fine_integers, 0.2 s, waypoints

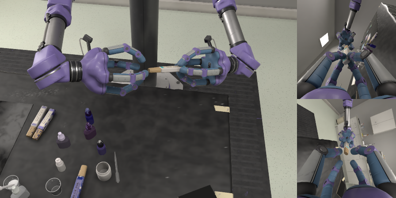R 669 -187 225, -6 96 -29, 90 18 40, 43, tips 0 -31 179, 32 0 178, 0 31 179, -31 0 179. L 656 -40 183, 9 -96 25, -89 -19 -41, 16, tips 0 17 178, 13 0 178, 0 -19 179, -15 0 178. Camera 1314 -328 894, -61 16 -78, 26 97 0
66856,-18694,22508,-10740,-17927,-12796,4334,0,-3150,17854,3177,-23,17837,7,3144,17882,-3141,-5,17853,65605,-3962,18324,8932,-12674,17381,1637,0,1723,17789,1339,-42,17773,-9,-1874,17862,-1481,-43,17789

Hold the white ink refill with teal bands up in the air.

66704,-17569,22013,-10343,-17795,-12890,4366,0,-3071,17854,3144,14,17831,8,3133,17851,-3155,5,17819,65524,-3992,18307,8927,-12625,17399,172,0,-1057,15897,-2456,-33,14680,-109,2324,14665,2504,-34,14597
